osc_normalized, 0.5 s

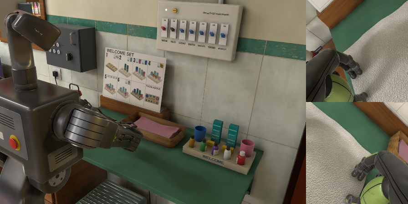R 429 157 881, 0 5 -100, 99 11 1, 35, tips 15 22 124, 23 71 125, 6 71 125, -10 40 66, -21 39 60. L 435 365 881, 1 -6 -100, -99 11 -2, 35, tips 15 -22 124, 24 -71 126, 6 -71 125, -10 -40 66, -22 -39 59. Base. Camera -416 -701 1559, 79 48 -39, 53 -85 4

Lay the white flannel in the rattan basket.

[-0.002, 0.000, -0.051, 0.000, 0.000, 0.000, 0.29, 0.000, 0.008, 0.001, 0.000, 0.000, 0.000, 0.000, 0.000, 0.000, 0.000, 0.000, 0.000, 0.000, 0.000, 0.000, -0.001, -0.005, -0.046, 0.000, 0.000, 0.000, 0.29, 0.000, -0.007, -0.002, 0.000, 0.000, 0.000, 0.000, 0.000, 0.000, 0.000, 0.000, 0.000, 0.000, 0.000, 0.000, 0.000, 0.000, 0.000]
